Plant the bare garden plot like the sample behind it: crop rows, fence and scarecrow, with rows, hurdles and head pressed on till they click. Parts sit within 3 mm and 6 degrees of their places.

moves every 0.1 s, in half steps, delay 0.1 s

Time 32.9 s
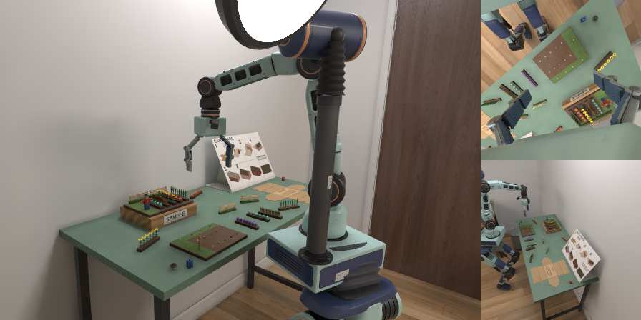C512 R474572539500600500413500450138e552483502

hold
R505504507500504500500
R511512520500508500478
R523524538500514500500
R533536551500522500500
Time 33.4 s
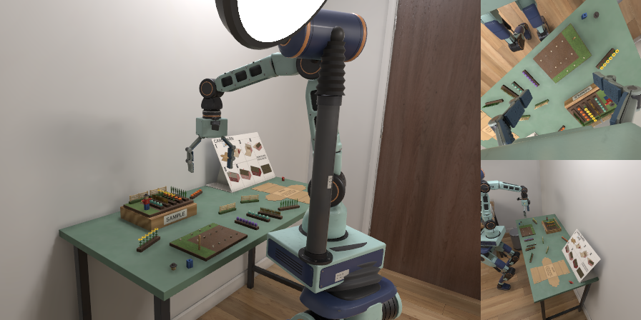C512 R476574542500600500411500454132e552483502

R542544562500528500500
R547546569500530500500
R555546568500532500500
R559546565502532500500
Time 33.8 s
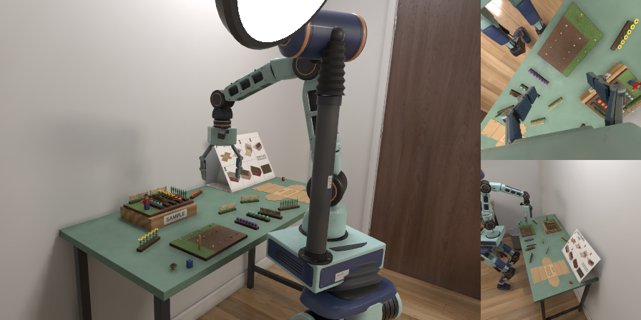C512 R486584557500600499404500474116e550483505

R564544564502532500500
R568542562502532500500
R570540559502532500500
R571538557502530500500
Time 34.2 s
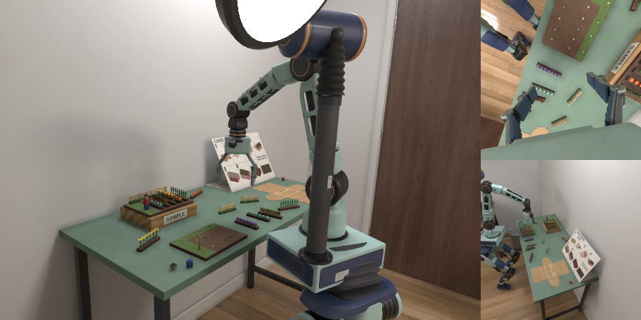C512 R500594571500600500400500499116e549484509

R573538555500530498500
R577538553500530498500
R579540552502532500500
R580538548502530500500
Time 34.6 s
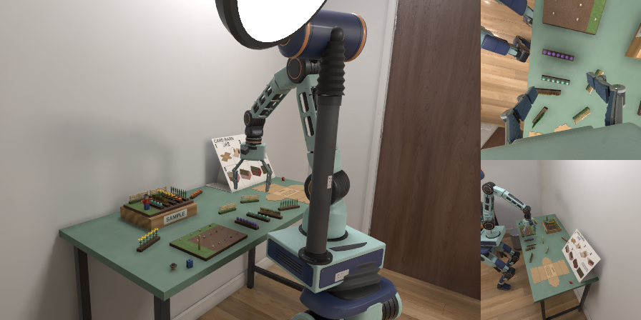C512 R517603583500600499402500522116e548485515

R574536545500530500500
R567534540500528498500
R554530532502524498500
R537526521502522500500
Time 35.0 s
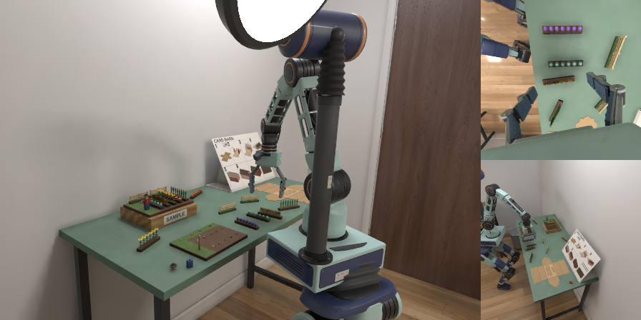C512 R532610593500600499410500543116e546488523

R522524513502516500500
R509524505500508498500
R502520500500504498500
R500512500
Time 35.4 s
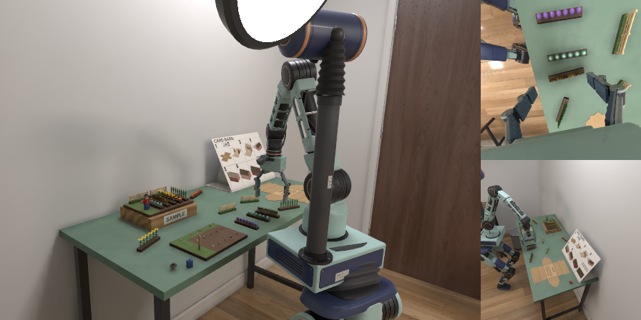C512 R536616595500600500415500552116e545490527

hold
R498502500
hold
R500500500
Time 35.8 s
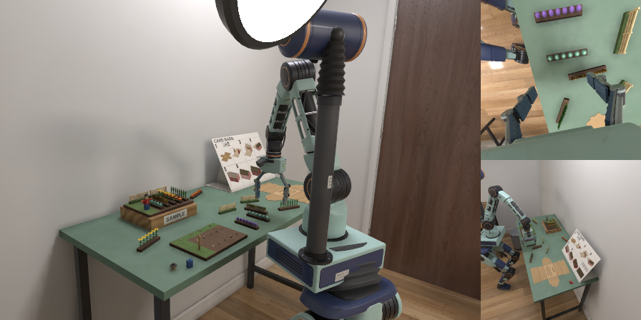C512 R536617595500600500415500552116e544490528

hold
R495498503
R488494510
R475490521
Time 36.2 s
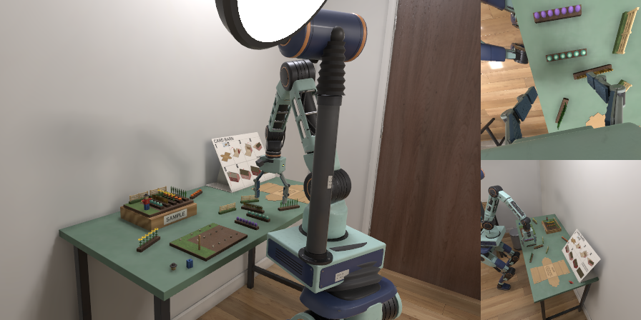C512 R536617596500600500415500552116e544490528

R463486533
R456484536
R459486535
R468492528
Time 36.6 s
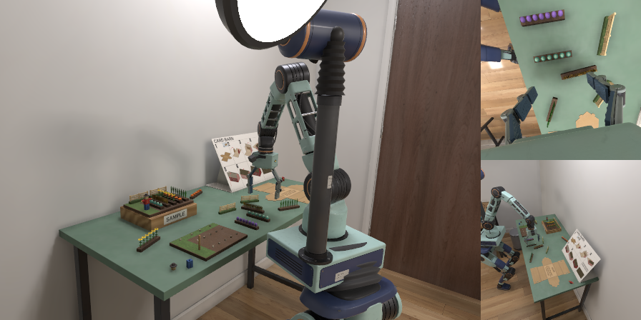C512 R527614602500600500415500552116e540492531

R479502517
R489512508
R495518505e487508508
R500518502
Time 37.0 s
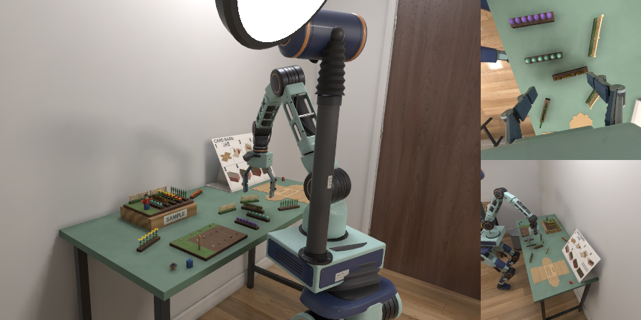C512 R523615606500600500415500552116e537495534

R500514500
R500506500
hold
hold
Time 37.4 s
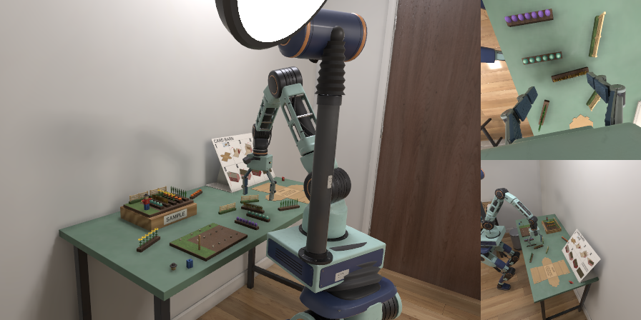C512 R523617606500600500415500552116e536496535

R489504508
R477512519
R477524519
R482532516
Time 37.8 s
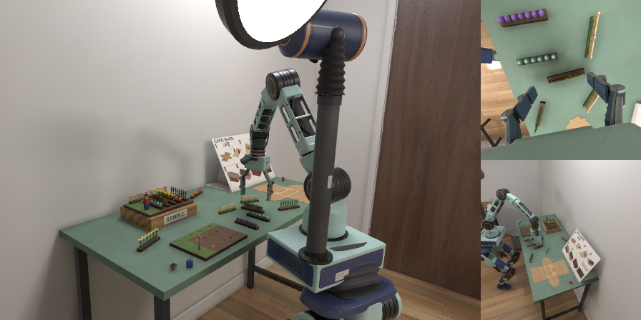C512 R520619609500600500415500552116e534498537

R491538509
R495540505
R500534502
R500524500
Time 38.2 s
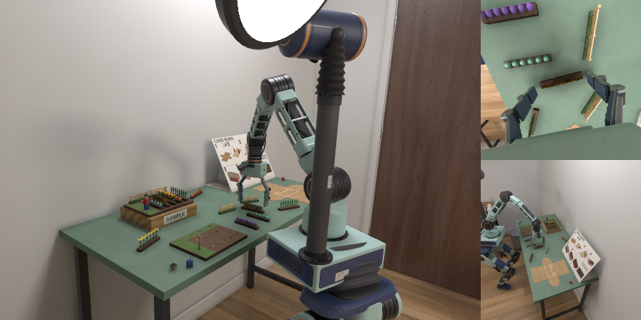C512 R518627610500600500415500552116e531502542

R500514498
R500508500
hold
hold
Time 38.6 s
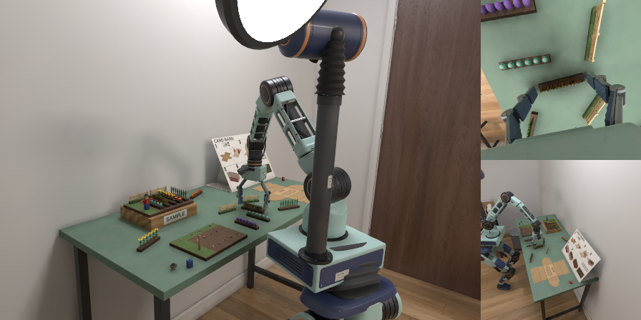C512 R518630610500600500415500552116e530504543

R500500500500498500460
R500500500500498500460
R500500500500500500460
R500500500500500500460
R500500500500500500460
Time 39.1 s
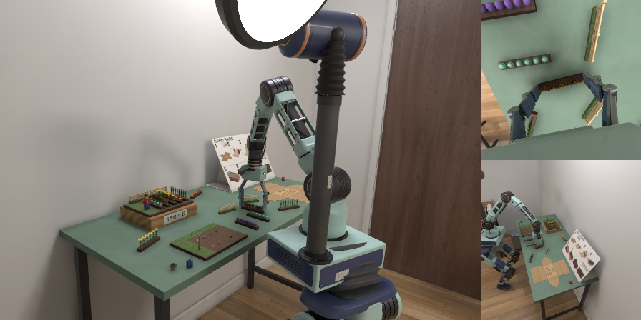C512 R518630610500600500414500552099e530504543

R500500500500500500490
R500500500500500500490
R500500500500500500490
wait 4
R499476496
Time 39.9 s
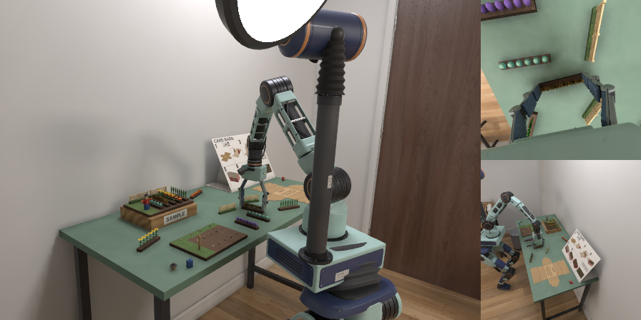C512 R518630610500600500414500552098e530504543

R495450491
R489436476500502500500
R480436457
R469446433500502500500
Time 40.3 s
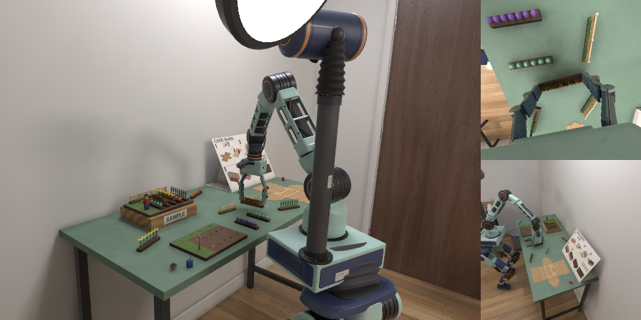C512 R517621608500600500415500552098e532499538

R461458418500504500500
R457470407498504500500
R453478404
R453486406498502500500
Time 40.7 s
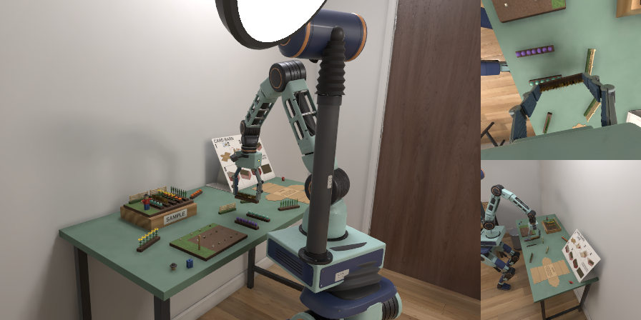C512 R509611590500600501416499554098e536491522

R453492404498504500500
R451496402
R451500404498502500500
R449506404498504500500
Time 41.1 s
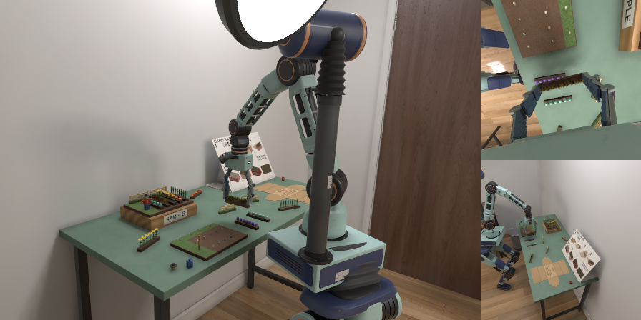C512 R499609569500600501417499556098e540486511

R451510406
R453516406498502502500
R455520405498502502500
R458524411498502500500
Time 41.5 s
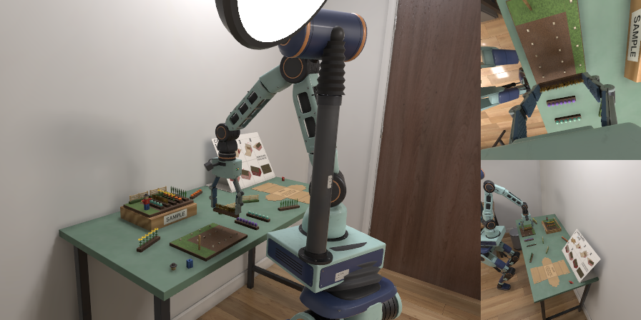C512 R488611548500600501419500558098e541485505

R461530418498502500500
R469530435
R478530454500502502500
R489528476
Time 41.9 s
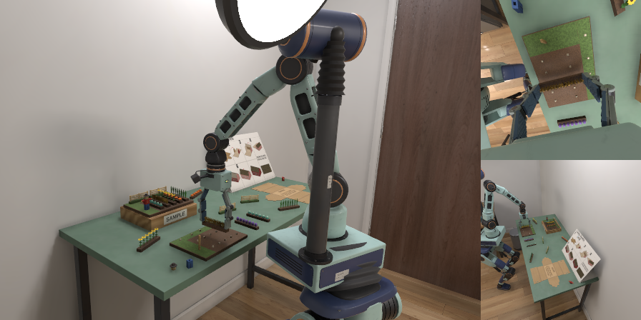C512 R480617530501600500419500559098e536486501

R497526492
R500518498
R500510500
hold
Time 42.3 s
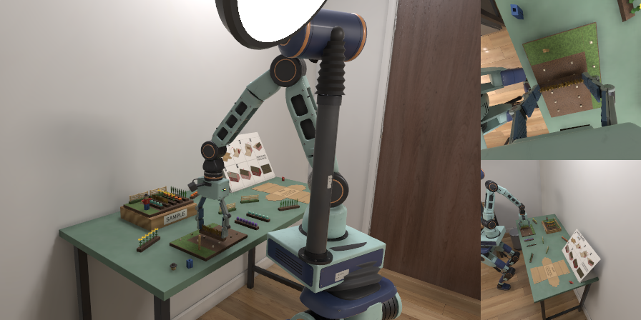C512 R479623527500600500420500560098e532488501

hold
hold
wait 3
R498504500
R496508499
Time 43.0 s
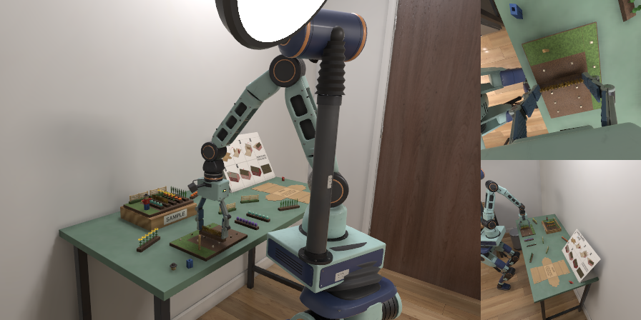C512 R479623527500600500420500560098e532488501

R496510499
R500512500
R500514500
R500516500
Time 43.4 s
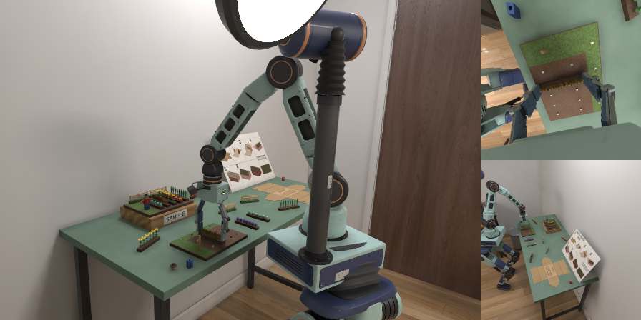C512 R478626527500600500420500560098e530489501

R500516500
R500520500
R500524500
R500526500
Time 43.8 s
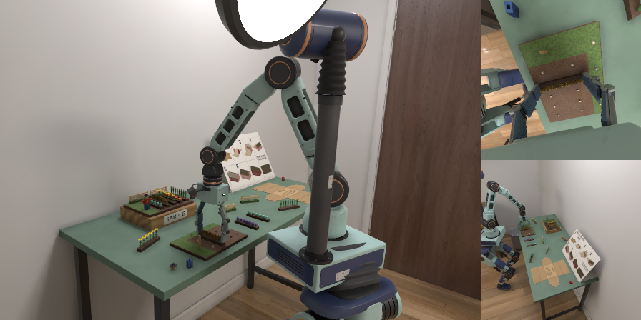C512 R478627527500600500420500560099e528489501

hold
R500528500
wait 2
R500516500
R500504500
R500500500
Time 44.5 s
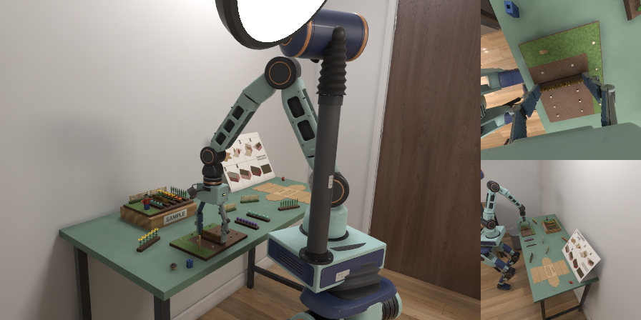C512 R478627527500600500420500560099e529489501

R500498500
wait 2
R500500500
R500502500500502500516
hold
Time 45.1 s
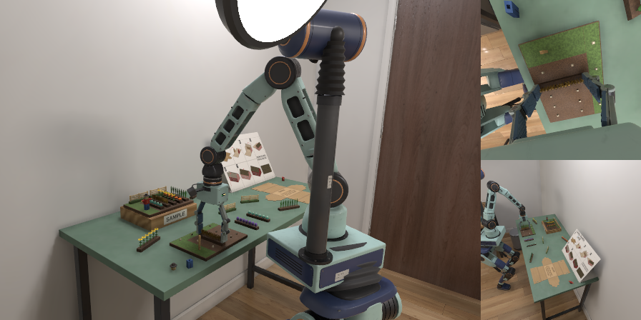C512 R478627527500600500420500560098e529489501

R500502500500500500500
hold
hold
hold
R500482500
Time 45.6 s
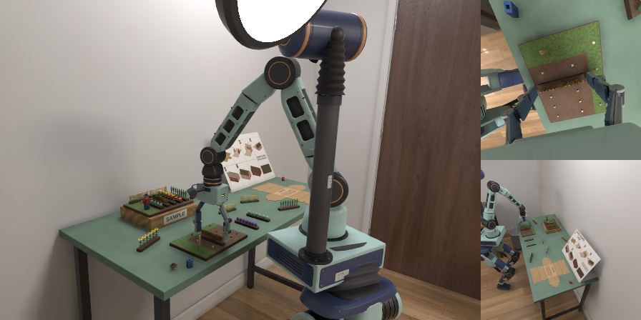C512 R478627527500600500420500560115e529489501

R502464502
R507462509
R515472520
R531478541
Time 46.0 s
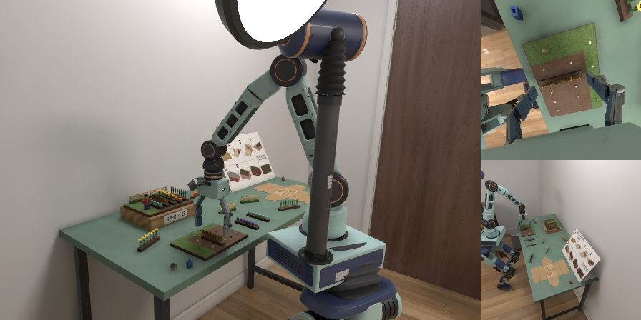C512 R479621527500600500420500560115e534487501

R546480563
R558482577
R563484584
R565486586
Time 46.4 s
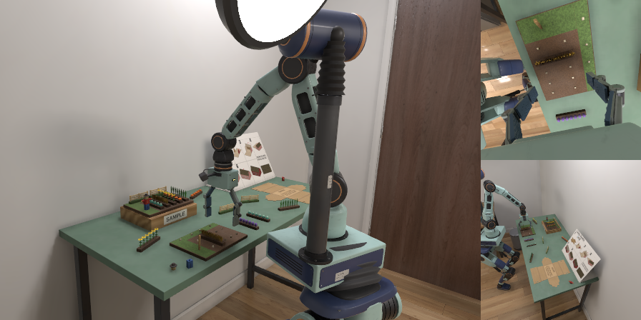C512 R488617540500600500420500560115e540485504

R565488586
R566490588
R566494588
R566498588e490508525
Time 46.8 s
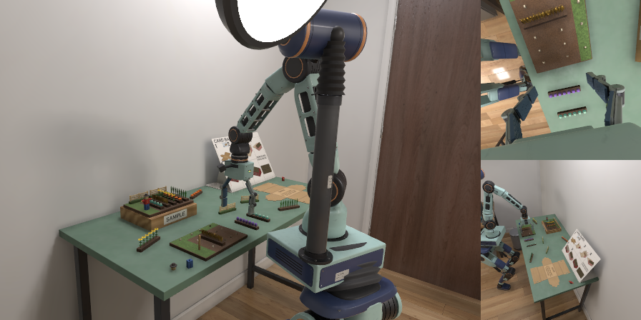C512 R502614559499600499420500560115e544485509

R565500584
R559502579
R554506572
R542510557
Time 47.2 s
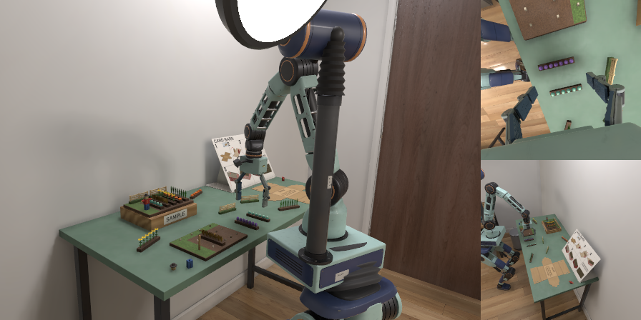C512 R516614578499600499420500560115e542487516

R529514540
R515518522
R505522507
R500516500
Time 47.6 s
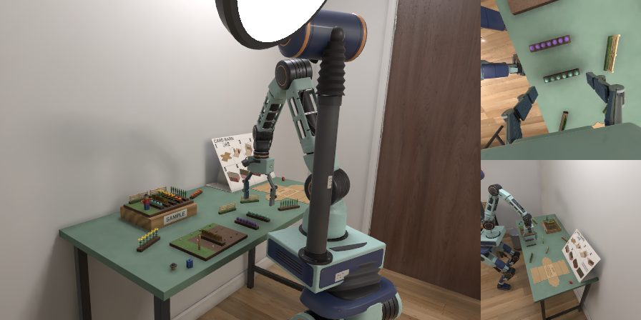C512 R523617588500600499420500560115e540490523

R500510500
hold
hold
hold
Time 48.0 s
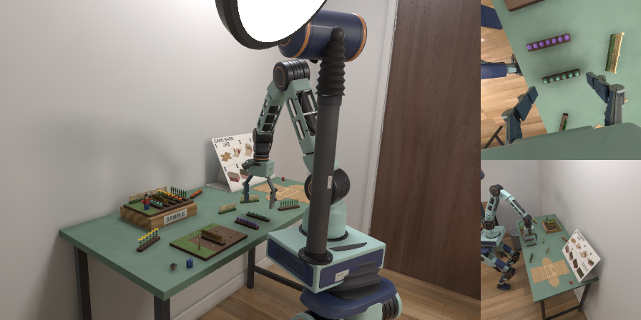C512 R523619588500600500420500560115e538490524

R500516500
R500532500
R500540502
R500538500
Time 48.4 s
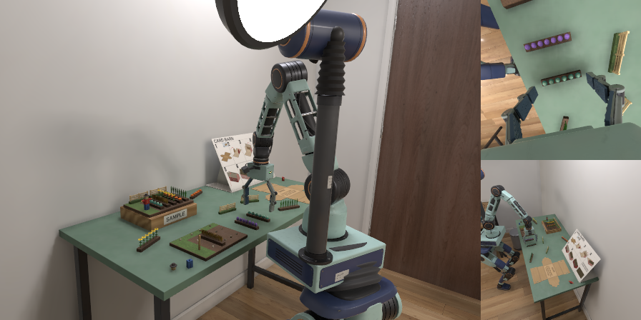C512 R523624588500600500420500560115e537492526

R498530500
R500520500
R500512500
R500508500
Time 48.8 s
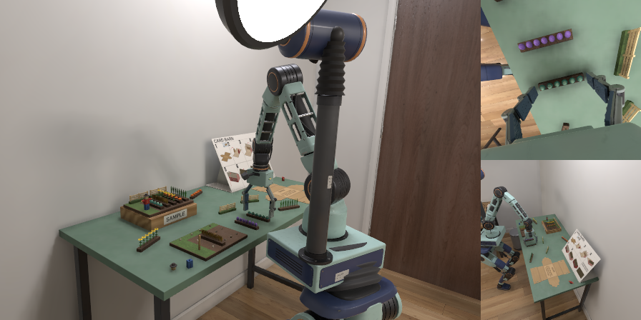C512 R523630588500600500420500560115e534494530

hold
hold
R500500500500502500460
R500500500500502500460
R498500500500500500460
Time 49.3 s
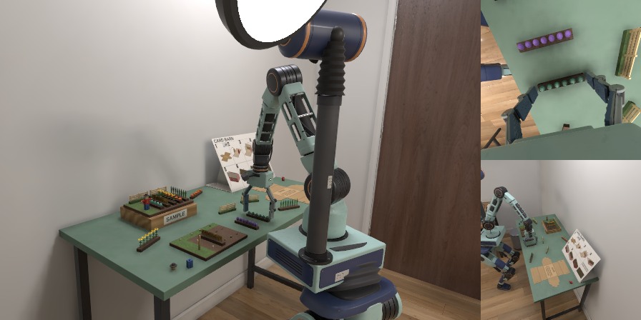C512 R523630588500600500421500561115e534495530

R500500500500500500460
R500500500500500500490
R500500500500500500490
R500500500500500500490
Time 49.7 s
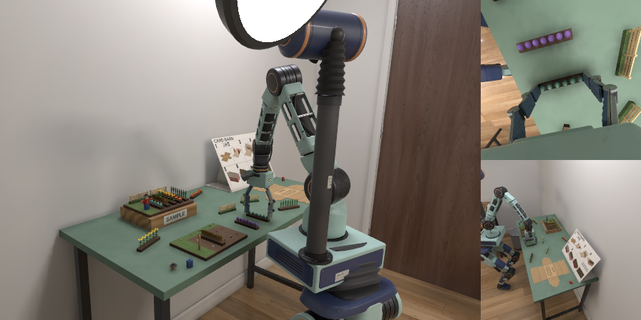C512 R523630588500600500421500561103e534495530

hold
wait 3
R497480495
R490460488
R473450466
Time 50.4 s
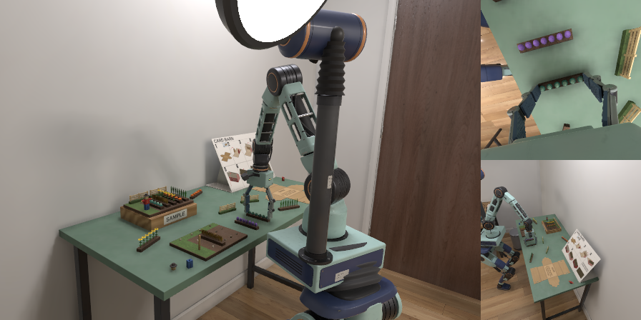C512 R523629588500600500421500561103e535494529

R457452447
R445458432
R438462424
R435470420
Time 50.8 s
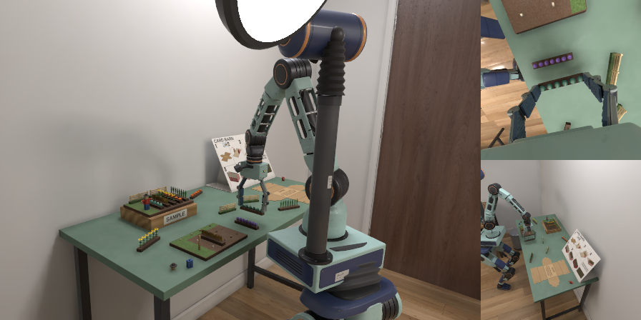C512 R514618577500600500421500561103e539488517

R433478418
R433484416
R433488416
R434492414
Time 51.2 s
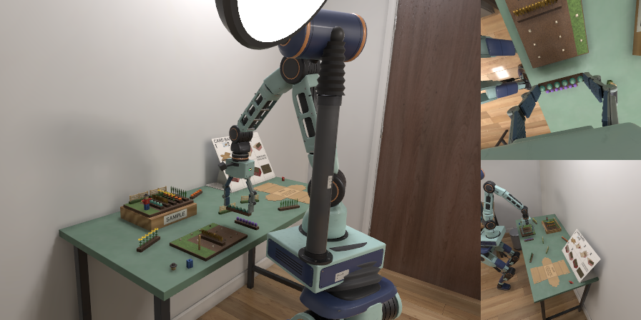C512 R500613559500600500421500561103e542485508

R435498414
R438500412
R438504410
R441512415
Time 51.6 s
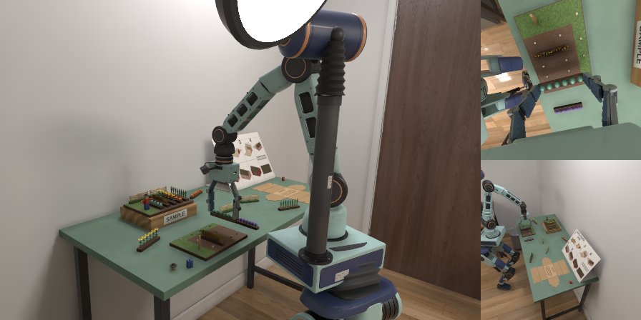C512 R486612540501600500421500561103e541485502

R449520422
R462530440
R475538460
R488540482
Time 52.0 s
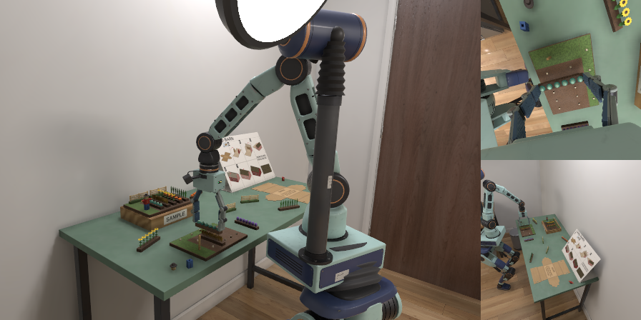C512 R475616523501600500421500561103e535487498

R497534493
R500520500
R500510502
hold
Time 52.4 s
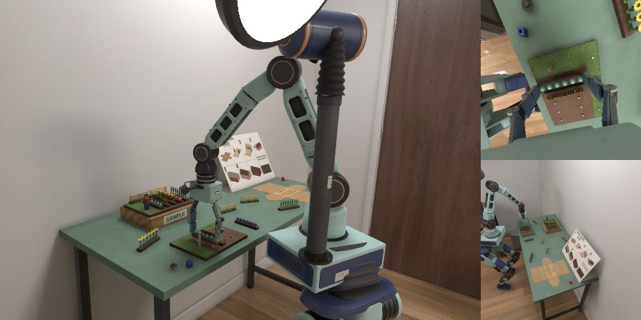C512 R473624520500600500421500561103e529489498

hold
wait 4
R500504500
R500506500
R502510500
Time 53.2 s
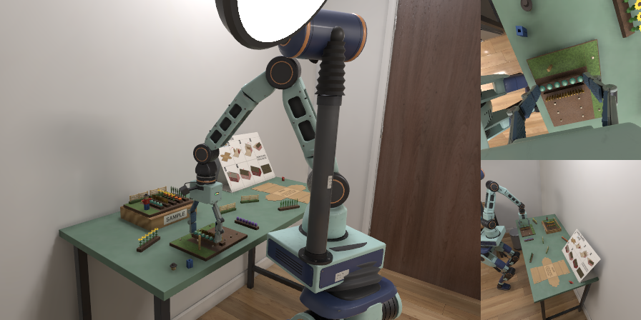C512 R473624520500600500421500561103e529489498

R500512500
R500514500
R500514500
R500514500
